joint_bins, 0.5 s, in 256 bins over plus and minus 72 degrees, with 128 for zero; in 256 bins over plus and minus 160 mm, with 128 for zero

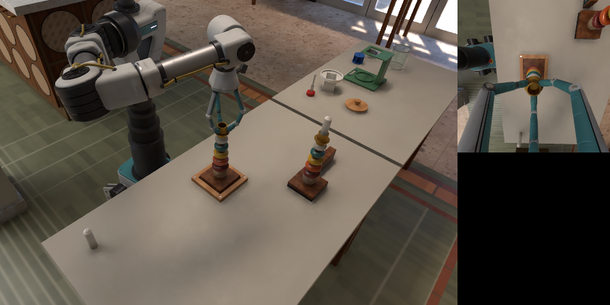R joints 109 43 -87 103 -79 99 -81, 496 -127 244, 0 0 -100, 78 -63 0, 26, tips 0 -19 199, 17 9 199, -16 10 199. Torso joints 261. Base. Camera 912 -789 864, -37 63 -68, 84 54 5

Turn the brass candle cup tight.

132 128 122 128 131 124 228 16 128 128 128 128 128 128 128 128 128 128 128 128 128
